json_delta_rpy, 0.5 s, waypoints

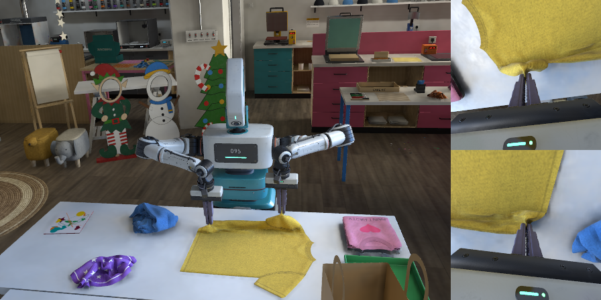R 400 -85 808, -11 0 -99, 0 -100 0, 4. L 372 221 862, -10 0 -99, -1 -100 0, 5. Base. Camera 1930 280 1725, -92 -17 -35, -17 99 -4

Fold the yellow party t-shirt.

{"right": {"position": {"x": 22.6, "y": -0.8, "z": 1.1}, "rotation": {"roll": -0.2, "pitch": 8.5, "yaw": 0.0}, "grip": 0.00}, "left": {"position": {"x": 55.8, "y": 3.6, "z": 2.2}, "rotation": {"roll": -0.1, "pitch": 6.3, "yaw": 0.0}, "grip": 0.05}, "base": {"forward": -0.1, "left": 0.0, "turn_left": 0.0}}
